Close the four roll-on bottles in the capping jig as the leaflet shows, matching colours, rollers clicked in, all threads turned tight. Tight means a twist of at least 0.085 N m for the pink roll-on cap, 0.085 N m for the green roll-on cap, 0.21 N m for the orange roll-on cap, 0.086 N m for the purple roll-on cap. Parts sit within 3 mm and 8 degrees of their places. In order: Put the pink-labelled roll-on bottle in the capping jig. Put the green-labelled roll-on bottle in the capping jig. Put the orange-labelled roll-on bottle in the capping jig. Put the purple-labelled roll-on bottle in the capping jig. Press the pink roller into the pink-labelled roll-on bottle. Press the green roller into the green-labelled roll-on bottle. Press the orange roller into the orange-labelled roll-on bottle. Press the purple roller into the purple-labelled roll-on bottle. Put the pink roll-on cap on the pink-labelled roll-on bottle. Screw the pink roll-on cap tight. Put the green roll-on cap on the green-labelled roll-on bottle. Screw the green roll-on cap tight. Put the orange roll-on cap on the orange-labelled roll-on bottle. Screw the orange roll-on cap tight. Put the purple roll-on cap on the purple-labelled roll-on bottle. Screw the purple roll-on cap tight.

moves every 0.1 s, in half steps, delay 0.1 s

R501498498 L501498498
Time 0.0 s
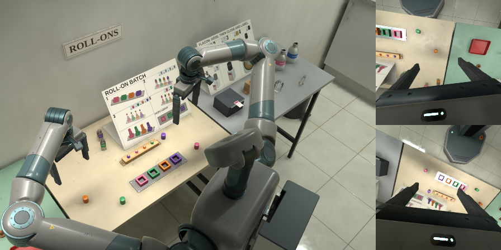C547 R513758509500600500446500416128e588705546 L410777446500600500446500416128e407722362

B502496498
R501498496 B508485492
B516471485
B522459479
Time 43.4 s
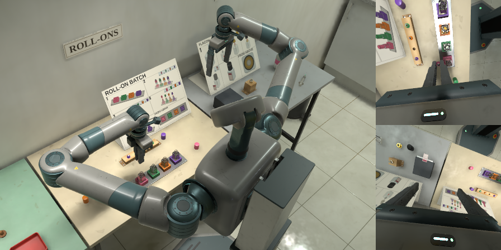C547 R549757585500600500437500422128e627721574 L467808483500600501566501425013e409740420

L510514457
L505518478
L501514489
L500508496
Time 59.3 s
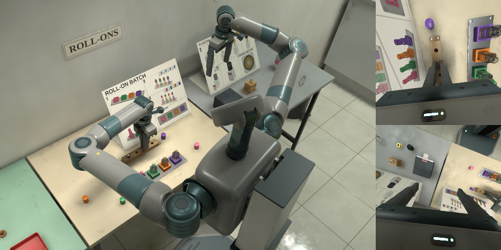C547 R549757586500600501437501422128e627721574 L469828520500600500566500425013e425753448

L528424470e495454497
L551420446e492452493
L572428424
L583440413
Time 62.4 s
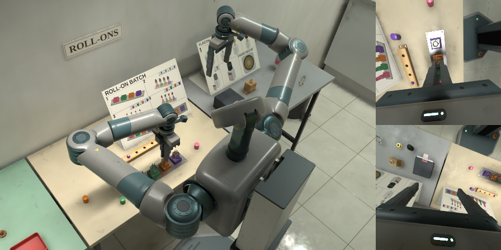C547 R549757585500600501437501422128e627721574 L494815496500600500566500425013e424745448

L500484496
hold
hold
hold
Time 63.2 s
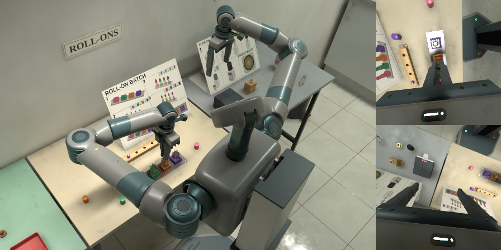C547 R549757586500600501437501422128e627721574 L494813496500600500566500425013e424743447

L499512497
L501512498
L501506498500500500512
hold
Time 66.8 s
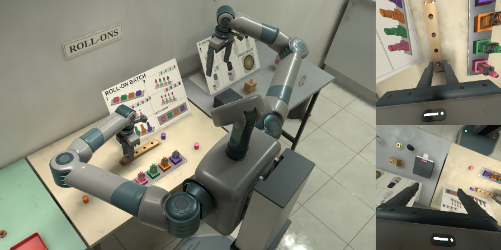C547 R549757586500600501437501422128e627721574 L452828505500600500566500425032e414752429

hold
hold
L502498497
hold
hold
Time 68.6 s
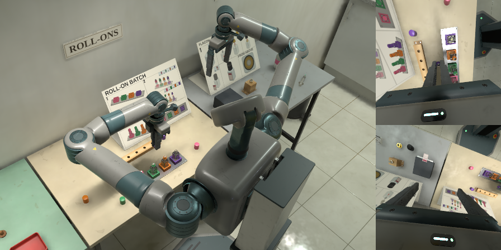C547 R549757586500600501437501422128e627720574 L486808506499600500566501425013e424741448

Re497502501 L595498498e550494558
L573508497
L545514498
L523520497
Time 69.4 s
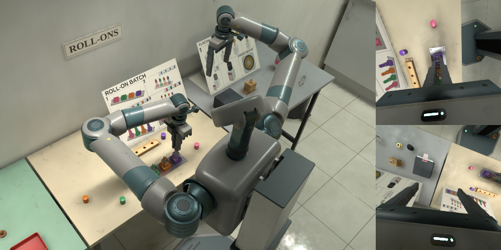C547 R549757586500600501437501422128e627721574 L505810506500600500566500425013e434742460

hold
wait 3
L501502498
L503508499
L503514499
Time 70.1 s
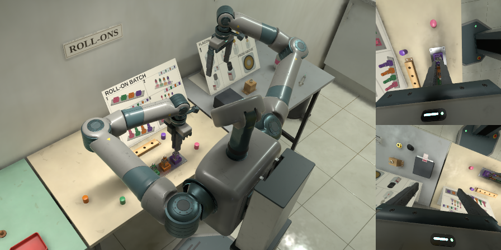C547 R549757586500600501437501422128e627721574 L505811506500600500566500425013e434742460

L501516498
L501520498
L499522497
L499522497
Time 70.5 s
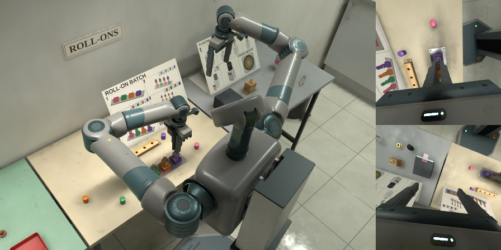C547 R549757586500600501437501422128e627721574 L506814506500600500566500425013e434744460

L500522496
L500524496
L500520496
L499510497
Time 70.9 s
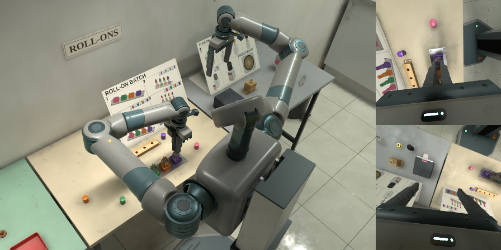C547 R550757585500600501437501422128e627721574 L506815506500600501566501425013e434745460

L500500496
L500492496
L500484496
L500482496
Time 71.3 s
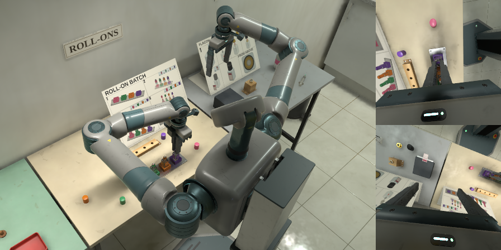C547 R549758586500600500437500422128e627721574 L506815506500600500566500425013e434744460

hold
hold
hold
hold
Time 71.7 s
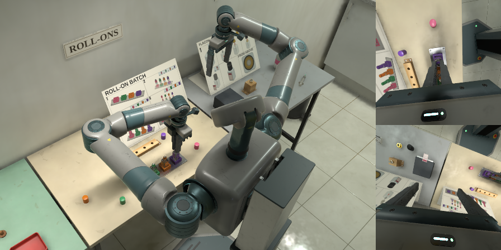C547 R549757585500600501437501422128e627721574 L506813506500600500566500425013e434743460

L501506498
L501512498
L501512498
L499506497500500500512
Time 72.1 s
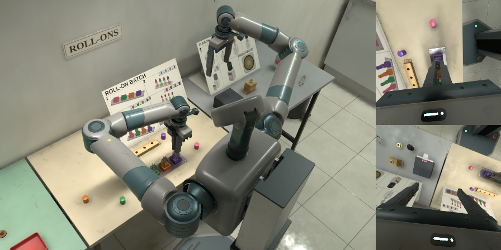C547 R549757586500600501437501422128e627721574 L506814506500600500566500425013e434744460

hold
hold
hold
L501496498
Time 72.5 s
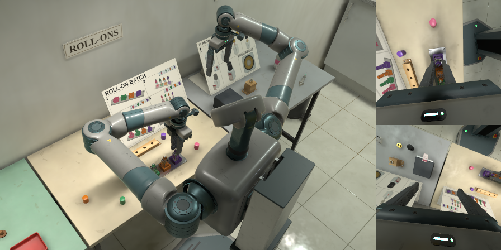C547 R549757586500600501437501422128e627721574 L506815506500600500566500425025e434744460

L504480500
L514466508500500500509
L536474529
L563494551500500500505
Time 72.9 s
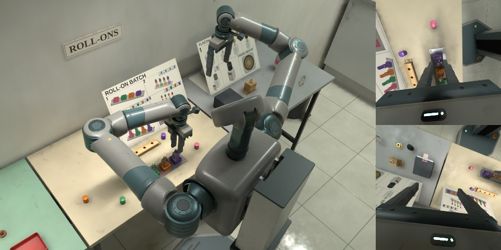C547 R549757586500600501437501422128e627721574 L507812507500600500566500425034e435743461

L580518565
L586532571500500500506
L586542571
L579544567503500499504
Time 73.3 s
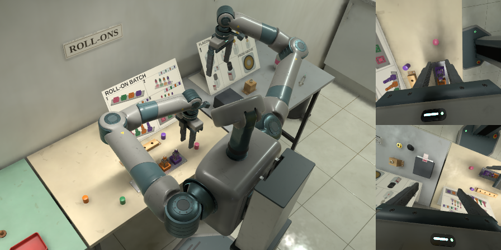C547 R550757586500600501437501422128e627721574 L519814518500600499566499425045e447744471

L563544551
L542540535
L523528517
L510514508
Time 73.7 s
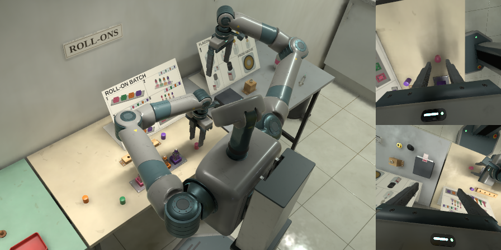C547 R550757586500600501437501422128e627721574 L529822527500600499566499425049e459748478

hold
hold
hold
L503516499
L505534503
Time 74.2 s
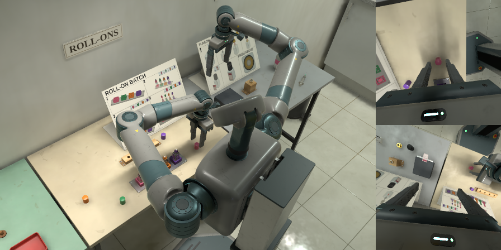C547 R549757586500600501437501422128e627721574 L530823527500600500566500425049e460750479

L506544501
L502540501
L501526498
hold
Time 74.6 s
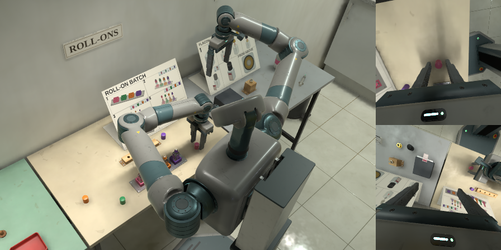C547 R549757586500600501437500422128e627721574 L531829528500600500566500425049e461753479

hold
hold
L499498497500500500460
L499498497500500500460
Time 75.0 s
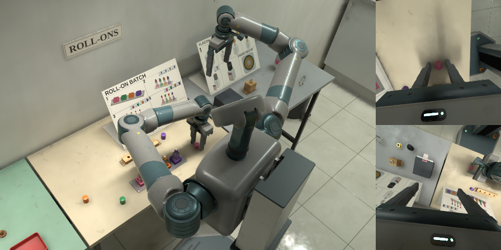C547 R549757586500600501437501422128e627721574 L531831528500600500566500425049e461754479

L499498497500500500460
hold
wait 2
L502472497502490501500
L500444496502478501500
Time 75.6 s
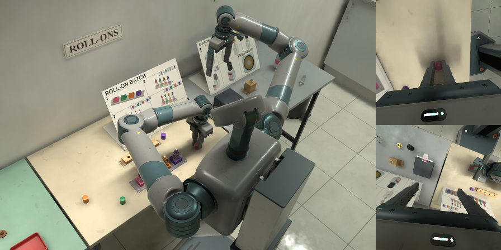C547 R549757586500600501437501422128e627721574 L531831528500600500566500425023e461754479

L495408493500460500500
L486388483498442499500
L466386467500432500500
L444400448500426500500
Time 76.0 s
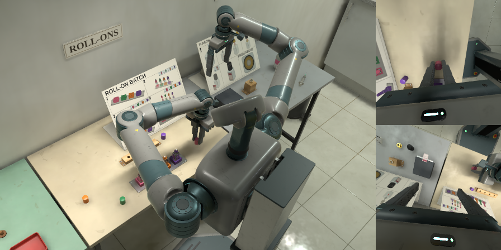C547 R549757586500600500437500422128e627721574 L530819527500600500579500439023e460748479

L423430429500426500500
L409458417498426499500
L401478411498426499500
L398488407497426501500
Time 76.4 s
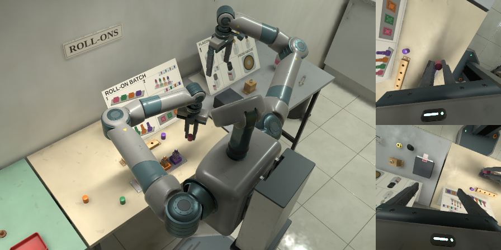C547 R549757585500600500437500422128e627721574 L519806518500600501597500477023e447739471

L398492407497426501500
L399494405497424501500
L397496406498424499500
L397496406498424499500
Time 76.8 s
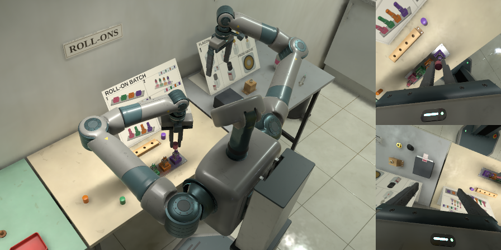C547 R549757586500600500437500422128e627721574 L502804503500600501598500520023e431738456

L397494406498426499500
L398494407497426501500
L403498412497430501500
L412502419497436501500
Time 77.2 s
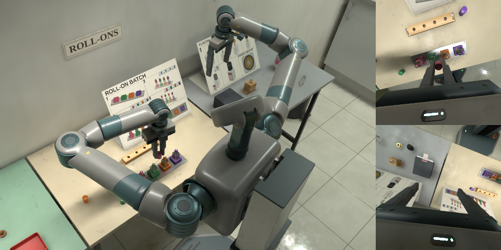C547 R549757585500600500437500422128e627721574 L485803488500600501580499560023e417738436

L428508432500448500500
L445514447500462500500
L467520465
L485520482
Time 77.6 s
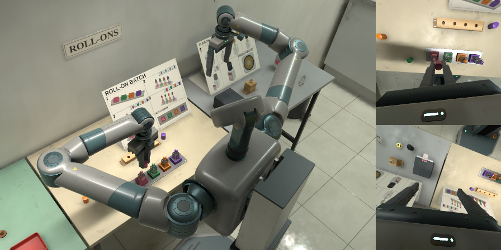C547 R549757585500600501437500422128e627721574 L472804476500600501557499582023e409739418

L495516493499498502500
hold
hold
hold
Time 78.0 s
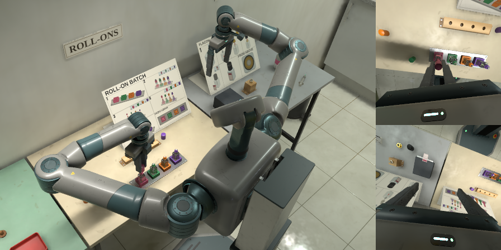C547 R549757586500600500437500422128e627721574 L470807474500600500554500584023e408741416

hold
hold
L498508499
L496516500
L496526500
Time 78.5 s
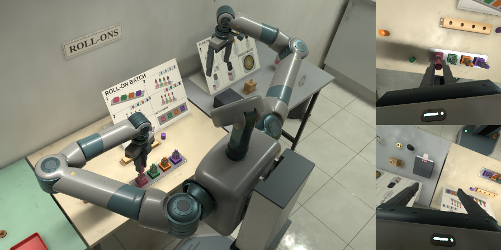C547 R549757586500600501437501422128e627721574 L469808474500600500554500584023e408741416

L497528501
L500530500
L501528498500506500500
L501518498500546500500e498506499
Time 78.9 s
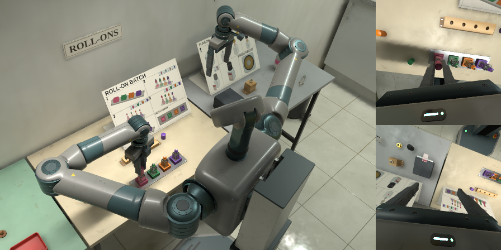C547 R549757586500600501437501422128e627721574 L469812475500600500554500584023e408744416

L501510498500592500500
L503504499500628500500
L503504499500642500500
L504504497500648500500e501500503
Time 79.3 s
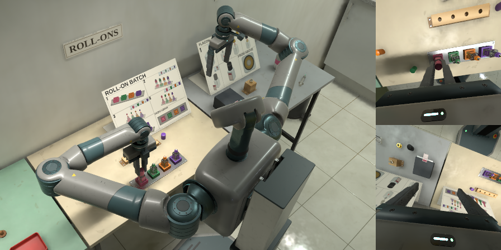C547 R550757585500600501437500422128e627721574 L469814475500600500583500556023e408745416

L504504497500648500500
L504504497500650500500
L505504496500650500500e499496502
L503504495500650500500
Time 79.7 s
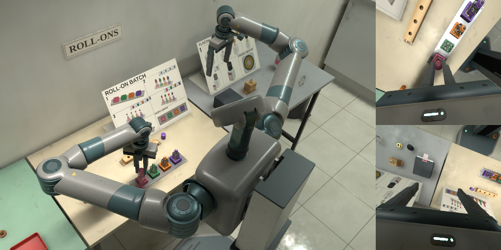C547 R549757585500600501437501422128e627721574 L470814475500600500597500476023e408744417

L503504495500648500500
L501504494500648500500
L501504494502648501500e500498500
L501504494502650501500
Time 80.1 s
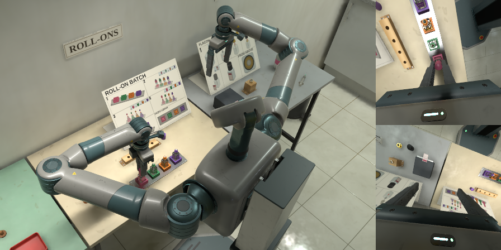C547 R549757586500600501437501422128e627721574 L470814475500600500546500411023e408744417

L501504494502650501500
L498504495500650500500
L498504495500650500500e499500497
L498504495500648500500
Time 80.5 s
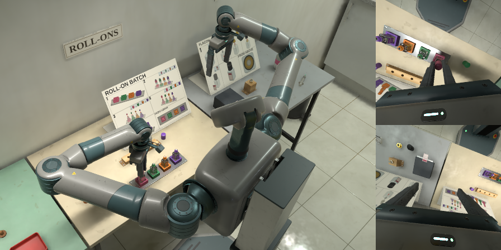C547 R549757585500600501437501422128e627721574 L470814474500600500463500407023e408743416

L497504496502648501500
L497504496502648501500e501498498
L497504496500650500500
L497504498500642500500
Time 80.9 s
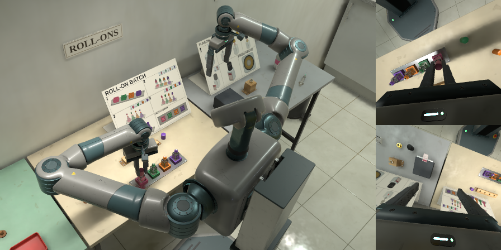C547 R549757585500600501437501422128e627721574 L470814474500600500406500466023e408742416

L498504499500602500500
L499504497500556500500
hold
hold
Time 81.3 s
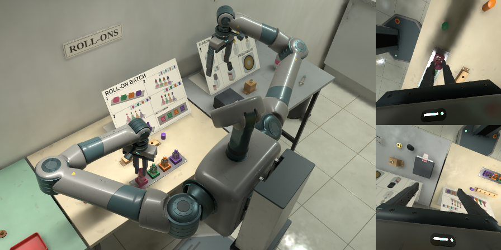C547 R549757585500600501437501422128e627721574 L469815474500600500404500528023e408742416

hold
hold
L499504497501502498510
hold
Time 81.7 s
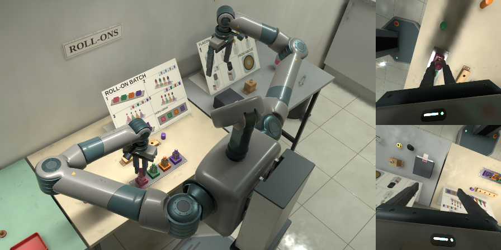C547 R549757586500600501437501422128e627721574 L469815474500600500405500531023e408742416

hold
hold
L502498497500474500500e501496503
L502498497500428500500
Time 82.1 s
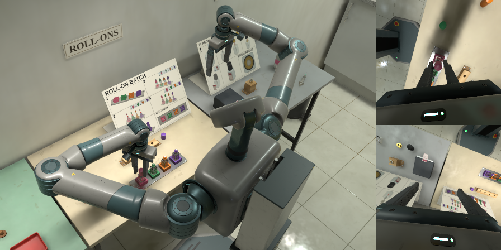C547 R549757586500600501437501422128e627721574 L469815474500600500405500531033e408743415

L501498498500386500500
L501500498500364500500e501504503
L501498498500356500500
L501498498500352500500
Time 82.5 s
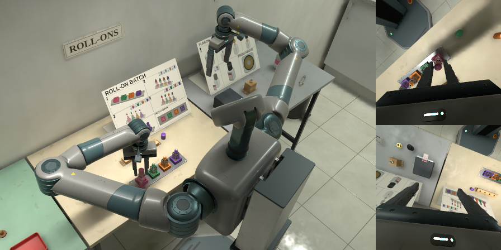C547 R549757586500600501437501422128e627720574 L469815474500600500404500471033e408743415

L501498498500352500500e499504502
L501498498500352500500
L501498498500352500500
L501498498500352500500e499502502
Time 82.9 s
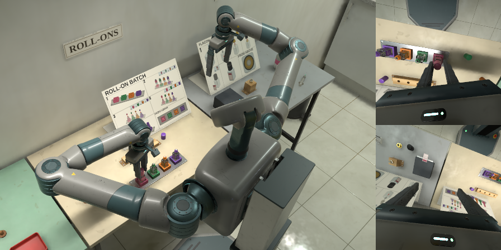C547 R549757586500600501437501422128e627721574 L469815474500600500459500409033e408743415

L501498498500352500500
L501498498500352500500
L501498498500352500500
L501498498500352500500e498502499
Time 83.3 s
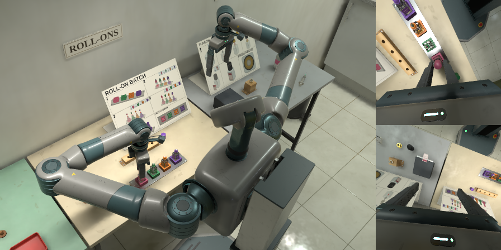C547 R549757586500600501437501422128e627721574 L469815474500600500542500409033e408744416

L501498498502352501500
L501498498502352501500
L501498498500352500500
L501498498500352500500
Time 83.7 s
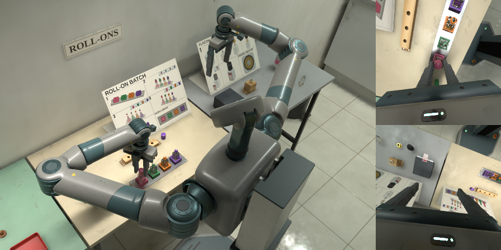C547 R549757586500600501437501422128e627721574 L469815474500600500596500472033e408744416

L499498497500352500500e500506500
L501498498500352500500
L501498498500352500500e498498499
L501498498500352500500
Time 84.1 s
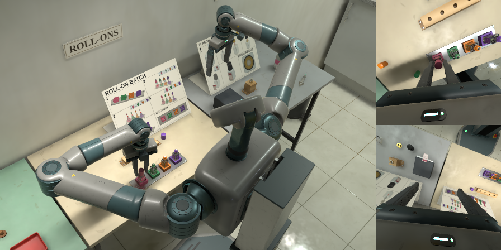C547 R549757586500600501437501422128e627721574 L469815474500600500584500554033e408745416

L501498498500352500500
L501496498502374501500
L501498498502418501500
L499498497500460500467
